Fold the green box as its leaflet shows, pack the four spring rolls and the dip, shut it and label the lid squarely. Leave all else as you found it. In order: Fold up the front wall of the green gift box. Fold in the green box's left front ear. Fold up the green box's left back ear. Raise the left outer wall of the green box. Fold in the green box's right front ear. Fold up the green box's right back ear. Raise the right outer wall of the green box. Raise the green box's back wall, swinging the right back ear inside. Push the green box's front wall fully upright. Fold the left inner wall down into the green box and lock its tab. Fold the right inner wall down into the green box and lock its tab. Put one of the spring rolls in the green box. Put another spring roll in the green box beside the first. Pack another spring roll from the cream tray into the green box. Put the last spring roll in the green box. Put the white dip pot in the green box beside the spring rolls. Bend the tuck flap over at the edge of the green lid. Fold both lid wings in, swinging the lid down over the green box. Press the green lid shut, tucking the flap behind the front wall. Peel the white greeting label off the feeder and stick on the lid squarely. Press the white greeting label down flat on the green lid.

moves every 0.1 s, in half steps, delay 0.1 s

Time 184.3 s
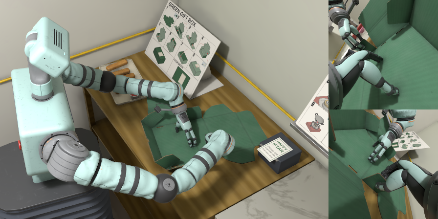C543 R545828541509599513477489597010t513528604i517551605m504551605e500781462 L520839567502600498443503582081t513511602i518411604m504407604e439798610

Rt500504500i500495500m500495500 Lm500519503
Rt500505500i500495500m500495500 Lm500520503
Rt500505500i500495500m500495500
Rt500502500m500497500 Lm500521503
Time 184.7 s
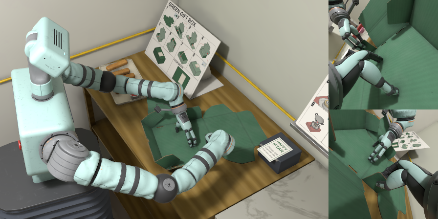C543 R545828541509599513477489597001t513532605i517545606m504546605e500781461 L520839567502600498443503582081t513511602i518411604m503407605e439798610

Rt501508497i500495498m500498499 Lt501493502
Rt502516493i499491495m500496497 Lm500522502
Rt502522489i499488493m500494496
Rt502520490 Lm500522502
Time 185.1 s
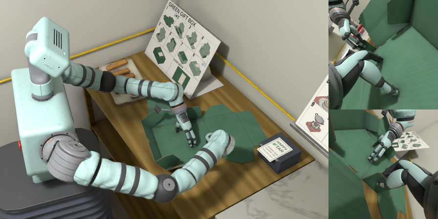C543 R545828541509599513477489597000t513533604i517544605m503545605e500781461 L521839567502600498443503582081t513512602i518411604m503408605e439798610

Rt502520491i499486494m501493496 Lm500522502
Lt501491502
Lm500522502
Lm500523502
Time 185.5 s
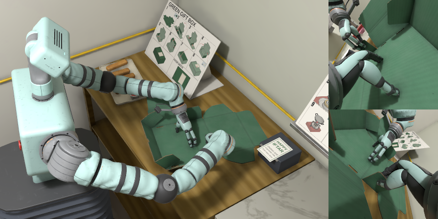C543 R545828541509599513477489597000t513534604i520543605m504545605e500781461 L521839567502600498443503582081t513512602i518411604m503409605e439798610

hold
hold
R498498502
hold
hold
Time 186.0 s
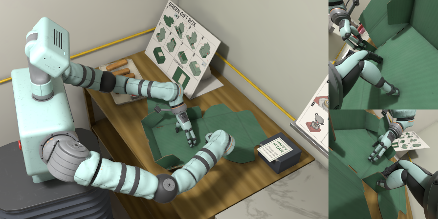C543 R545828541509599513477489597000t513534604i520543605m504545605e500781461 L520839567503600497443504582081t513512602i518411604m503413605e439798610

Lt501492501m500518502
hold
R498498502 Lt501493501m500515503
R488494500499500496500 Lm499512503
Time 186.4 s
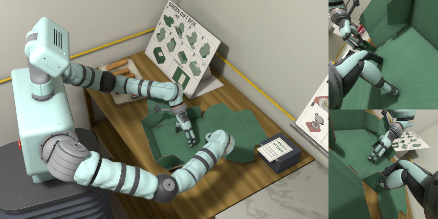C543 R545828541510599513477489597000t513534604i520543605m504545604e500781461 L520838567503600497443504582081t513510602i518411604m504416605e439798610

R473490496498500490500 Lm499511503
R463490494498500488500t503521491m500494497e498498452 Lm499509503
R460492492498500490500e496498454 Lt501496501m499508503
R458496493498500490500 Lm498507503
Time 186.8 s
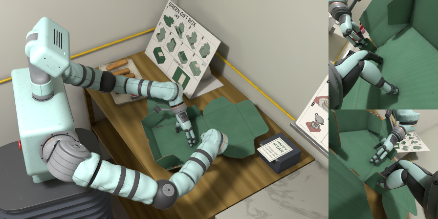C543 R540826540517598512477492597000t512533604i520543605m504544604e499781452 L520838567503600497443504582081t513509602i518411604m504417606e439798610

R456500493498500490500 Lm498506502
R458506493498502490500t506521491i497486493m500494498 Lm498504502
R459510495498502490500 Lt502497500m498503502
R461516496498500490500 Lm498501502
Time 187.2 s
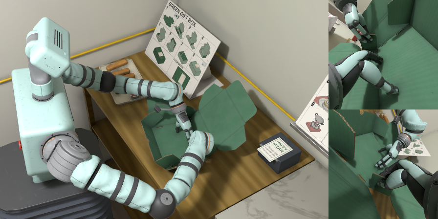C543 R532827538526596511478495597000t510534604i517543605m504544604e497783446 L520838567503600497443504582081t513509603i518411604m504417606e439798610

R465520496498500490500t508521490i500486493 Lm497500501
R469522495498500490500 Lm497499502
R471526497499500492500 Lm497498501
R479526497499500496500 Lm497498501
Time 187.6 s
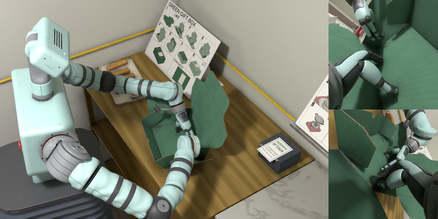C543 R526831537535593510478498597000t511533604i519543605m504544604e494787442 L520838568503600497443504582081t513508602i518411604m504416606e439798610

R488522500 Lm497497501
R492516501t508522490i496485492m500496498 Lt503498501m497496501
Lm497495501
R498506500498500502500 Lm497494501
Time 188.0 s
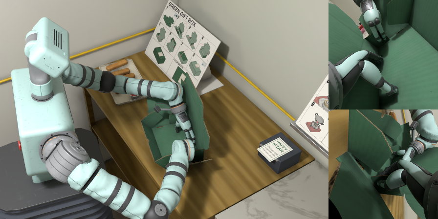C543 R524834537536593510478498597000t511533604i519543605m504543604e492789442 L520838568503600497443504582081t513508602i518411604m504415606e439798610

Lm496493501
Rt509522490i498486493 Lm496492500
Lm496491500
Lt504499500m496490500
Lt504499500m496489500
hold
Lm496489499
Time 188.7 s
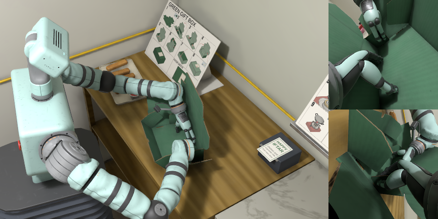C543 R524834537536593510478498597000t512533604i519543605m504543604e493789442 L520838568502600498443503582081t513507603i518411604m502409606e439798610

Rt510522490i497485493 Lm497492499
Lm498495499
Lm499497499
L494520503t501490503i500503501m501506500
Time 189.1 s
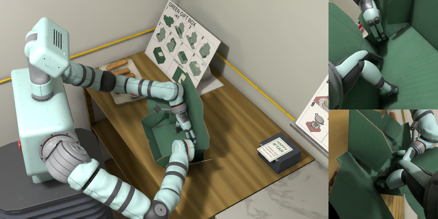C543 R524834537536593510478498597000t512533604i517543605m504543604e493789442 L520838568502600499443502582081t513507602i518411604m501405605e440798610

L484482501t500489502i500509501m502514500
L474440500i500511501m502517501
L469406497i500512500m501513500
L461404496500500498500t500497500i500509500m501511500
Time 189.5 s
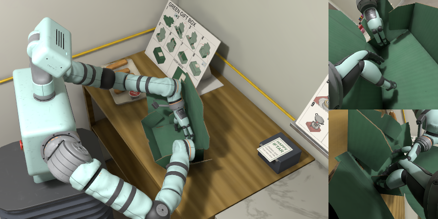C543 R524834537536593510478498597000t513533604i517543605m504543604e493789442 L516828567501600499442501582063t513497605i518423606m503420605e438795616

L440422496499502494500t499497500i500504500m500505500
L420448495500502490500i500503500m500505500
L404476494500504486500t500493500i500506500e429520536
L396496495501506484500t501478497i500516498m500508499e413532528
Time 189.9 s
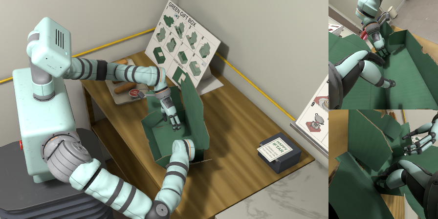C543 R524834537536593510478498597000t513533604i517543605m504543604e493789442 L500816566509600499444506583053t512493605i518429606m503427605e427795625

L394504495501506484500t500495500i500503500m500502500e405530524
L394508495501506484500t500506500i500495500m500499500e400526518
L398514494501506484500m500497501e396526511
Rt509523489m500497499 L410526495502506486500t500508500e399526500
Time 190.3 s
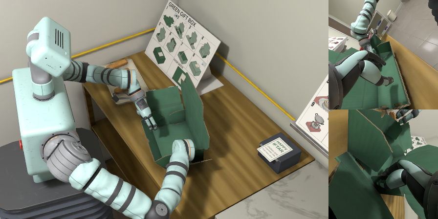C543 R524834537536593510478498597000t513533604i517543605m504543604e492789442 L478818565523597500448512585049t513490605i518430605m503428605e405801629

L445546499503504491500e421526487
L482558501
L513540504500500500500
L534514511
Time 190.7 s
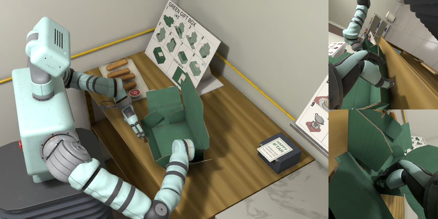C543 R524834537536593510478498597000t513533604i517543605m504543604e492789442 L473828565527596500450514586053t513493604i518428605m503428606e394806626

L542496511
R498506498500500498500 L542490511
R497506496502500486500 L536490510
R497506496506500475500 L528494508m500500499
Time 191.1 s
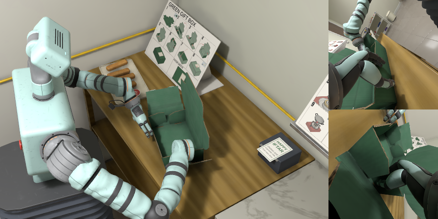C543 R524834537540591511477499597000t513533604i517543605m504544604e492789441 L482827568527596500450513586052t513493604i518428605m504428606e402804627

R497506494507500470500 L515496504
R497508494507500470500
R497508494509498470500
R497506494509498470500
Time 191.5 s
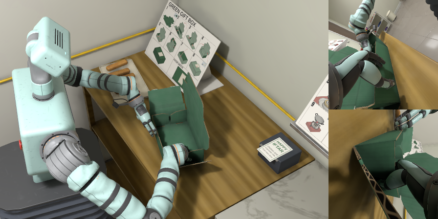C543 R524834537559579516476497597000t514534604i517544605m504544605e485796437 L484827568527596500450514586052t513493604i518428605m504429605e403804627

R499506494507500468500t508521490 Lm499498500
R499506494505500471500 L494494503m499498501
R501504496503500483500 L472476513496500501500e474492514
L454458528494500499500
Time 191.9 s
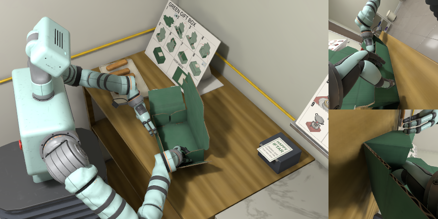C543 R524834536572567520475497597000t514534604i517543605m504544605e479802436 L482825570527596499450515585053t513493604i518428605m503427605e401803628

R499506496 L460452555490498500500m500501500
L476452579486498500500
L486452587486498498500e447448537
R501506496501500496500 L488452589486498498500e452456526
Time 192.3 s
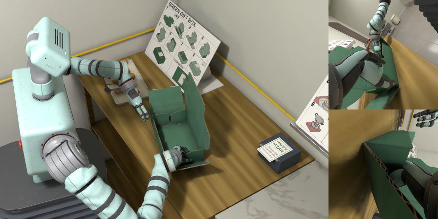C543 R524834536571567520476498597000t514534604i517543605m504544605e479802436 L475815585528596491449523583053t513493604i518428605m503428605e389792638

L488452589486498498500e459458521
Rt506521490m500495497 L496456590486498498500e470464517
L520466586488498500500e502478512
L544476580488498500500
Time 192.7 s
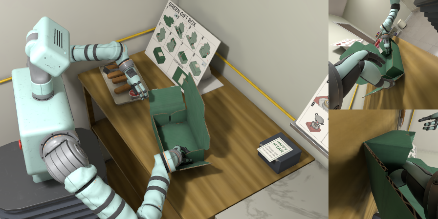C543 R524834536572567520476497597000t514534604i517543605m503544605e479801435 L476806604529594481449532580053t513493604i518428605m503428605e383785641

L562486571490496500500
L573494565492496501500
L579496560492496501500
L572496553492498499500
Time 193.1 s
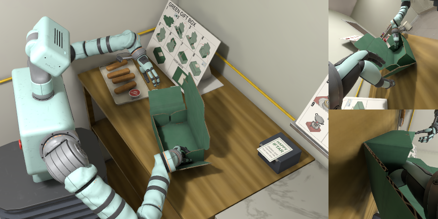C543 R524834536572567520476497597000t514534604i517543605m503544605e479801436 L491804619529592473447538575053t513493604i518428605m503428605e398785642

L541496530496498501500
Rt505521491
hold
L499498496
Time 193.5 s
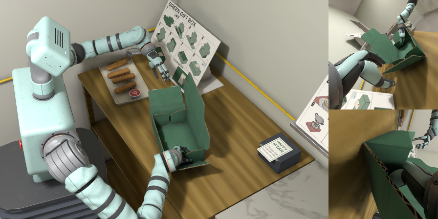C543 R524834536572567520476497597000t514534604i517543605m503544605e479802435 L496804623529591471446540574053t513493604i518428605m503428605e403784641

hold
L498510500497500496500
L490546512488502486500
L486576516480502477500
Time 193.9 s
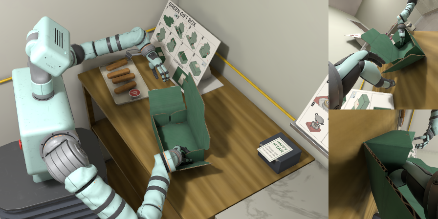C543 R524834536572567520476497597000t514534604i517543605m503544605e479802435 L496808625533589468449545573053t513493604i518428605m503428605e402788639

L492580499476502476500
L502560473476504480500
L512516447486508488500
L519478430495512495500
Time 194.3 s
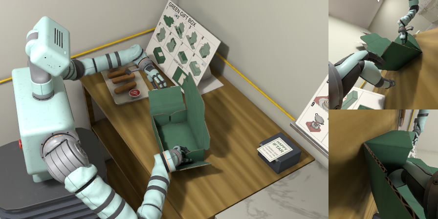C543 R524834536572567520476497597000t514534604i517543605m503544605e479802435 L496820620543577453459564566053t513493604i518428605m503428605e403800631

L522464423500514498500
L524468423502516500500
L525476427502516502500
L523486431502518502500m501500500
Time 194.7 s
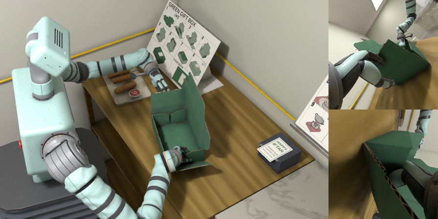C543 R524834536572567520476497597000t514534604i517543605m503544605e479801435 L501814604538577449467563570052t513493604i518428605m503428605e409800629

Rt504521491i499484492 L520494436504520501500
L521500442511520504500
R502502498503500491500 L520508446517520507500
R502498498502500488500 L517516453524518508500i501497500
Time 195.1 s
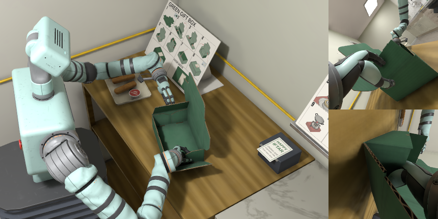C543 R524834536573565520476497597000t513534604i517544605m503544605e478802435 L506815590526583451478555581051t513493604i517431605m504428605e419798626

R504496497504500487500 L512524462530512509500
R501496496504500487500 L507528470534504511500i501496500
R501496496 L503526481534498511500
L500524490534496511500i500498500
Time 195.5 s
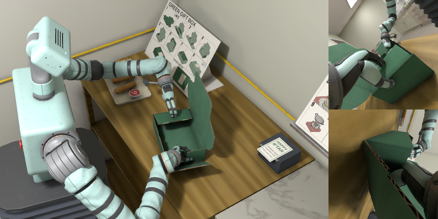C543 R525833536576561521476497597000t513534604i516543605m503544605e477803435 L507821585519593469477535591053t513493604i518427605m504428605e425795626

L501522494534496513500
R500502498 L501520496534498513500i500501500m499500500
L501524496534498513500
L501528494534496511500
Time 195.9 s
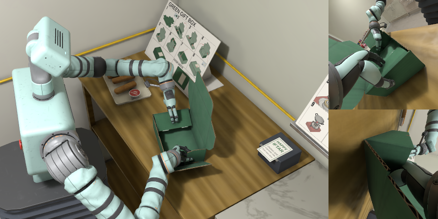C543 R525833536576561521476497597000t513534604i516543605m503544605e476804435 L507827585510599494473508596053t513493604i518427605m503428605e429790627

L501530494534496511500
L499526496530498509500
L500514498517498505500
Rt503521490i500485492 L500504498506500501500i499501500
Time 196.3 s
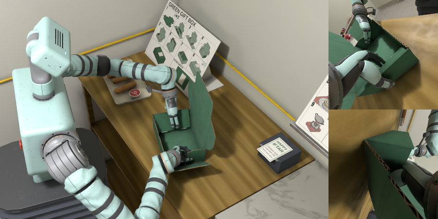C543 R525833536576561521476497597000t513534604i516543605m503544605e476804435 L508832585504599515471487595053t513493604i518427605m503428605e433788625

L498500500
L498498500
Lm501500500
L498496500499500496500t500495500i500501500
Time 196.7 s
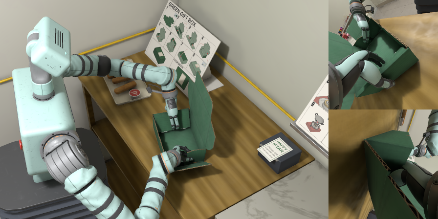C543 R525833536576561521476497597000t513534604i517544605m503544605e476804435 L508832585504599515472487595053t513493604i517428605m503428605e434788625

L495496507500502486500t500494500
L494496511498504478500
L495496509498504474500t500495500i500501500
L495496509498504474500t500496500
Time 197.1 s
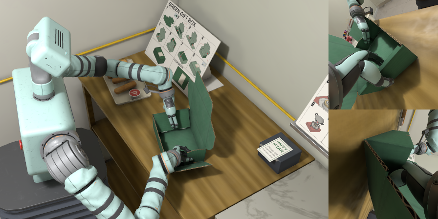C543 R525833536576561521476497597000t513534604i517544605m503544605e476804435 L507832587521597513472493596048t513487604i518426605m504427605e427792627

L495496509498504474500i500501500
L495496507498504474500t500497500
L495498507498506474500t500497500
L495498507498506474500i500502500
